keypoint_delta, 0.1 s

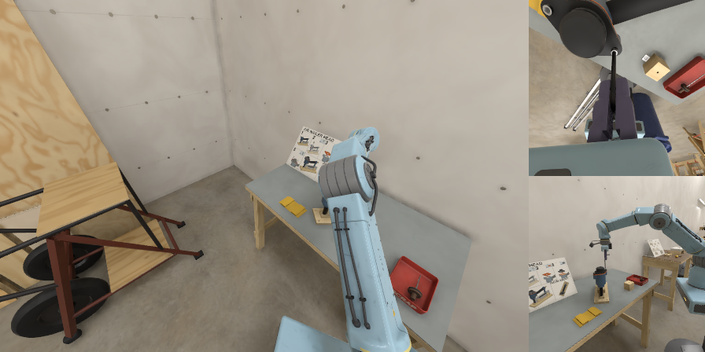R 353 489 569, -1 100 -1, 100 1 -6, 4. Camera 1583, 0 63 78, 100 0 0

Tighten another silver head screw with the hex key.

R497502500508500505496500494
